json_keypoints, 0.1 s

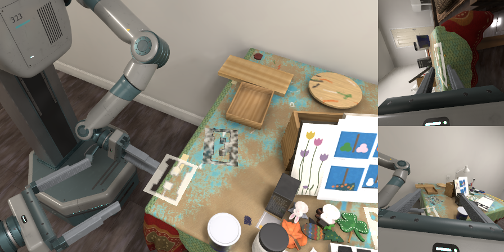R 618 -337 1023, 40 91 -7, 92 -40 1, 128. L 596 -115 763, 96 3 -28, -28 -1 -96, 40. Camera 940 -527 1607, -30 57 -77, 89 47 1
{"right": {"points": [569.9, -446.1, 1031.3, 550.5, -306.8, 1022.3, 685.9, -366.4, 1023.4]}, "left": {"points": [480.9, -119.2, 795.6, 587.9, -115.3, 733.8, 604.4, -114.7, 791.4]}}

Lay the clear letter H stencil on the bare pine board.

{"right": {"points": [569.8, -446.3, 1031.3, 550.5, -306.9, 1022.2, 685.9, -366.6, 1023.5]}, "left": {"points": [490.8, -119.2, 794.8, 597.6, -115.9, 732.7, 614.3, -115.3, 790.3]}}
